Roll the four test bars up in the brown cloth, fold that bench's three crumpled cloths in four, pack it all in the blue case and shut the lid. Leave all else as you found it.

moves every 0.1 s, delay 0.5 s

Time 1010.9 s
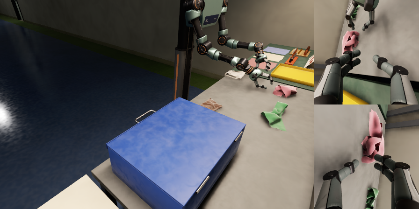C533 R700649552576550458544413476035t500473645i512525646m488525646e593602623 L711640599494555417444567548028t500523646i512478647m488478647e657605703

R512490497499498498500t500507498i500495499m500495499
R513491496t500514495i500489497m500489497
R513494494499499499500t500502500i500499500m500499500
R513496493t500495502i500502501m500502501
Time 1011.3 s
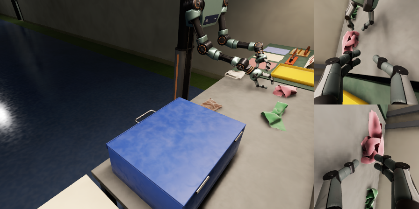C533 R702647551577549459544413477033t500475645i512525646m488525646e595601622 L712641599494555417444567548028t500523646i512478647m488478647e657605703

R511498492
R507499495i500503501m500503501
hold
R499498501
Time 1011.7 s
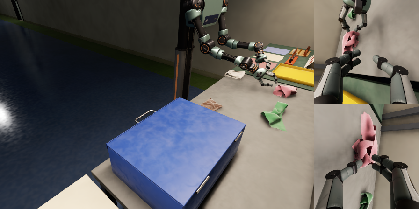C533 R708644549579547460542412479014t500486642i512516644m488517644e599598618 L712641599494555417444567548028t500523646i512478647m488478647e657605703

hold
hold
R503499499
R506499497
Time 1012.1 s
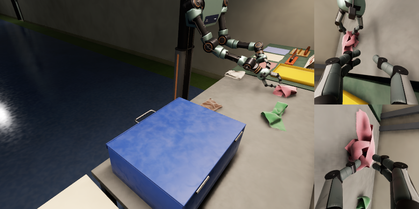C533 R711644547579547460542412479027t500477645i512521646m488521646e602595615 L712641599494555417444567549028t500523646i512478647m488478647e657605703

R507498495
R507498495
R507498496
R506498497
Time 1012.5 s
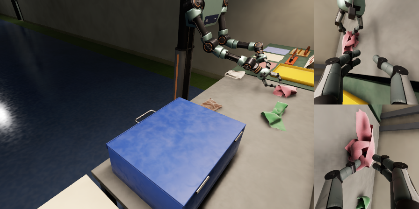C533 R712644547579547460542412479027t500477645i512521646m488521646e603594615 L711641599494555417444567548028t500523646i512478647m488478647e657605703

R503498498
hold
hold
hold
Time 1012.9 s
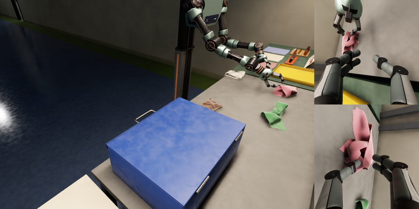C533 R715644544579547460542412479027t500477645i512521646m488521646e607590611 L712641599494555417444567548028t500523646i512478647m488478647e657605703

hold
hold
R498497502
hold
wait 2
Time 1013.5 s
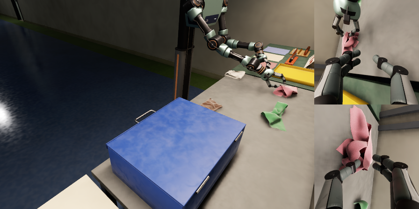C533 R716644544579547460542412479027t500477645i512521646m488521646e608589610 L712641599494555417444567548028t500523646i512478647m488478647e657605703

Rt500503500i500497500m500497500
Rt500504500i500496500m500496500
Rt500504500i500496500m500496500
Rt500504500i500496500m500496500
Rt500504500i500496500m500496500
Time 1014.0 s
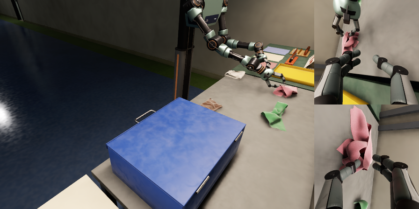C533 R716644544579547460542412479027t500478645i512521646m488521646e608589610 L712641599494555417444567549028t500523646i512478647m488478647e657605703

Rt500504500i500496500m500496500
Rt500504500i500496500m500496500
Rt500504500i500496500m500496500
Rt500504500i500496500m500496500
Rt500504500i500496500m500496500
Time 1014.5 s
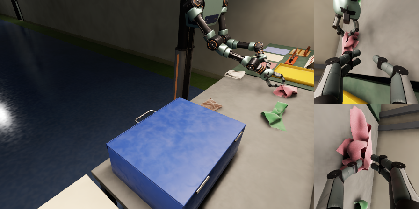C533 R716644544579547460542412479017t500483645i512516646m488516646e608589610 L712641599494555417444567548028t500523646i512478647m488478647e657605703

Rt500504500i500496500m500496500
Rt500504500i500496500m500496500
Rt500504500i500495500m500495500
Rt500504500i500495500m500495500
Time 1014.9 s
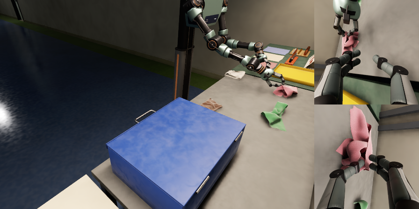C533 R716643544579547460542412479007t500487645i512512646m488512646e608589610 L712641599494555417444567548028t500523646i512478647m488478647e657605703

Rt500504500i500495500m500495500
Rt500504500i500495500m500495500
Rt500505500i500495500m500495500
Rt500510495i500492496m500492496
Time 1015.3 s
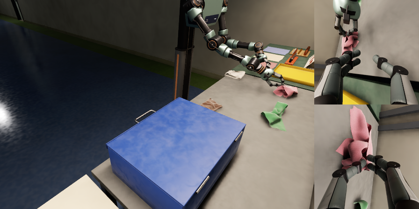C533 R716644544579547460542412479000t500492645i512507646m488507646e608589610 L712641599494555417444567548028t500523646i512478647m488478647e657605703

Rt500522487i500482490m500482490
Rt500531478i500474484m500475484
Rt500529480i500476486m500476486
hold
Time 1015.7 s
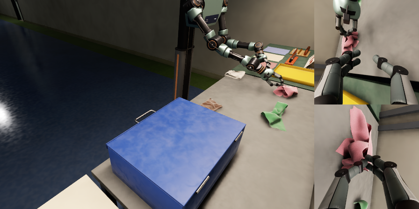C533 R716644544579547460542412479000t500495646i512503648m488503648e608589610 L712641599494555417444567549028t500523646i512478647m488478647e657605703

Rt500523484m500481489
Ri500482489
hold
hold
hold
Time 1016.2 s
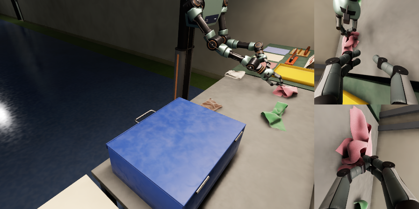C533 R716644544579547460542412479000t500503642i512497644m488497644e608589610 L712641599494555417444567548028t500523646i512478647m488478647e657605703

R497492503
R494485504
R492482505
R492482505
R492482505
R493483504t500492503i500507502m500507502
R493483504i500508503m500508503
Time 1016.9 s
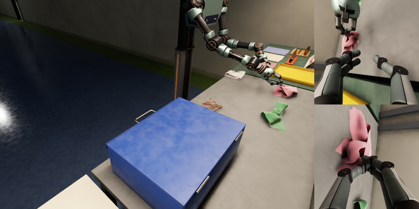C533 R715641545579547460542412479000t500503642i512497644m488497644e606591612 L712641599494555417444567549028t500523646i512478647m488478647e657605703

R493483504t500492502
R495489503t500493502i500506502m500506502
Rt500493502
Rt500494502i500505502m500505502
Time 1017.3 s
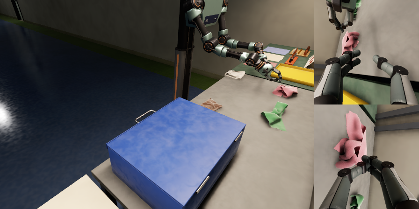C533 R712634546579547460542412479000t500502643i512497644m488497645e602595617 L712641599494555417444567549028t500523646i512478647m488478647e657605703

Rm500505502
Rt500494502i500505502
Rt500494501
Ri500506502m500506502
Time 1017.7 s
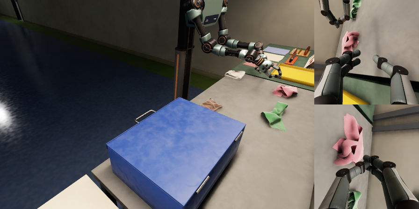C533 R710629547579547460542412479000t500500642i512500645m488500645e601597619 L712641599494555417444567548028t500523646i512478647m488478647e657605703

hold
R498499502501500501500
R493501505504499507500t500489502i500511503m500511503
R489503509506499512500t500482503i500519504m500519504
R487502510507499514500t500477503i500523504m500523504
R486503511508499515500m500519503
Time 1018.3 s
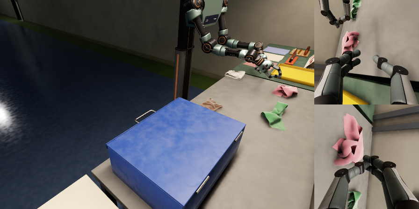C533 R710630547579547460542412479000t500499641i512500645m488500645e601597619 L712641599494555417444567548028t500523646i512478647m488478647e657605703

R487503510508499515500t500492501m500509500
R487503510508499515500i500502499m500502499
R487503510508499515500t500501501i500499499m500499499
R486504511508499515500
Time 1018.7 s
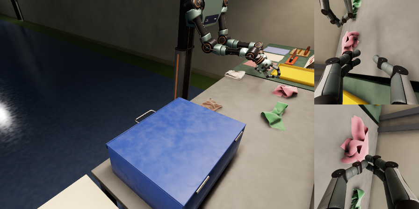C533 R707631550572560465554420474011t500485643i512514648m488513648e601597619 L712641599494555417444567549028t500523646i512478647m488478647e657605703

R487503510508499515500t500502501i500499500m500498500
R487504510508499515500i500498500
R487503510508499515500t500502500
R488504509507500514500
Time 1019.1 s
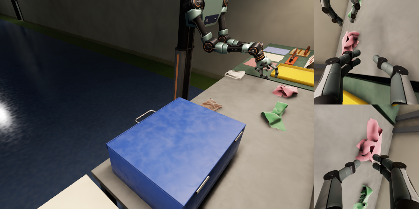C533 R701634554557578474570437466027t500477644i512521648m488521647e604594618 L712641599494555417444567548028t500523646i512478647m488478647e657605703

R492501506504500509500i500499499
Rt500501500m500499499
Ri500499499
hold
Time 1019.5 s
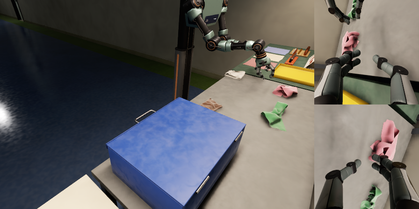C533 R695636559539591484582458462024t500479645i512520647m488520647e608591615 L712641599494555417444567548028t500523646i512478647m488478647e657605703

hold
hold
R500499500
R500499500
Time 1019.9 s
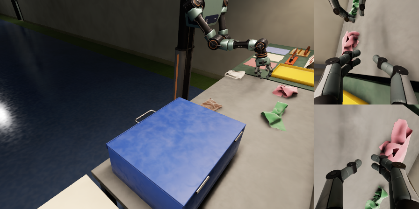C533 R693637560532594487585466460021t500480645i512518646m488518646e610589614 L712641599494555417444567548028t500523646i512478647m488478647e657605703

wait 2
B501500500
B509500500
B523500500
B538501500
B546501499
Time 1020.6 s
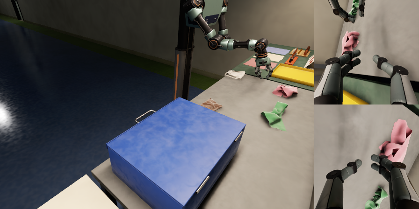C533 R693637560532594487585466460021t500480645i512518646m488518646e610589614 L712641599494555417444567549028t500523646i512478647m488478647e657605703

B549501499
R500500500 B545501500
B534501500
R495495505500500499500 B519500500
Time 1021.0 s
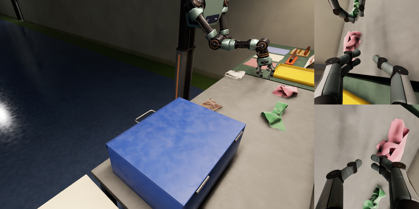C533 R699636555532594487585465461021t500480645i512518646m488518646e617588608 L717640595494555417444567548028t500523646i512478647m488478647e663605697

hold
hold
hold
hold
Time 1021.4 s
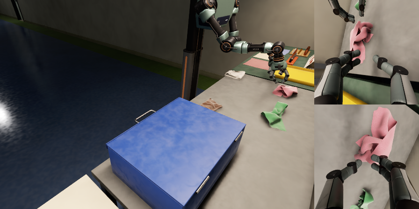C533 R715638541531594488585467460021t500480645i512518646m488518646e630589597 L733642581494556417443566549028t500523646i512478647m488478647e677605685

hold
hold
hold
hold
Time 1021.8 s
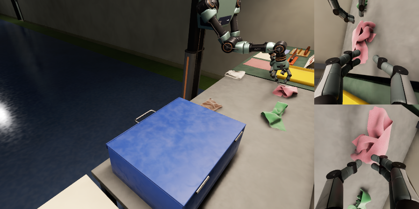C533 R714636542532594488585466460021t500480645i512518646m488518646e631589596 L732640582494555417444567548028t500523646i512478647m488478647e677605684

hold
hold
R499504500501504499500
R498508500503508499500
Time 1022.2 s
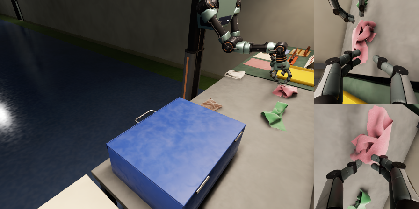C533 R715637541532594488585466460021t500480645i512518646m488518646e632589595 L733641580494555417444567549028t500523646i512478647m488478647e678605684

R497510501503509499500
R497509502502507499500
R498509502501504499500
R498509501
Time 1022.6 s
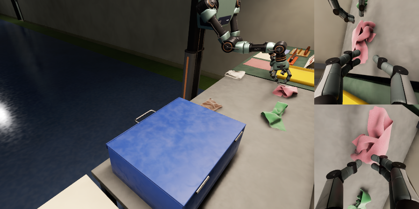C533 R715637541532594488584466458021t500480645i512518646m488518646e631589595 L733641581494555417444567549028t500523646i512478647m488478647e678605684

R499510500
R499509500
R499505500
R499501501
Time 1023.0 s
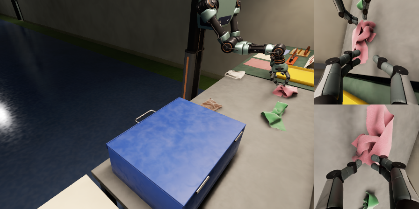C533 R714642542532594488579466449021t500480645i512518646m488518646e630590596 L733641581494555417444567549028t500523646i512478647m488478647e678605684

Rt500502500i500499500m500498500
Rt500505499i500496499m500496499
Rt500507498i500495499m500495499
Rt500505498
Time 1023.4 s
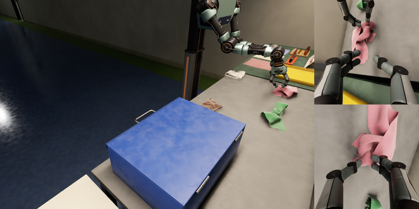C533 R714646541532594488579466449021t500480645i512518646m488518646e630590595 L733641581494555417444567549028t500523646i512478647m488478647e678605684

Rt500502500
hold
R499499500t500505499i500495499m500495499
R499500499t500516493i500487495m500487495
